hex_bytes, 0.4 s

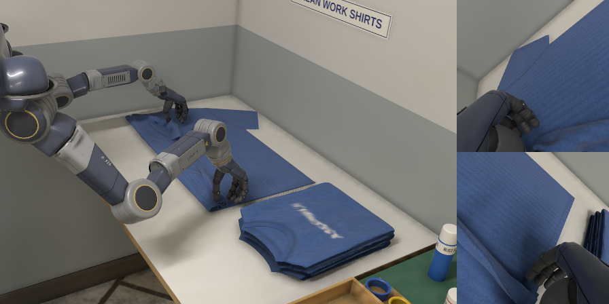R 46 863 1334, -17 98 -11, 83 21 52, 33, tips 15 22 125, 21 70 126, 3 70 125, -13 73 123, -29 73 110. L -135 861 1817, 4 100 2, -85 4 -53, 33, tips 15 -23 125, 21 -71 126, 4 -71 126, -13 -71 122, -29 -73 110. Base. Camera 1692, 3 47 88, 100 -7 0

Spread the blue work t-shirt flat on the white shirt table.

7FC8367EE69D8057FF8F38008187FC8007F27FC80481D8058078297F88138267F68037C27FA86F80C7FE8F97F87E58057F88168037FF7EE80580A7CF7F780B7EF7FC800800800
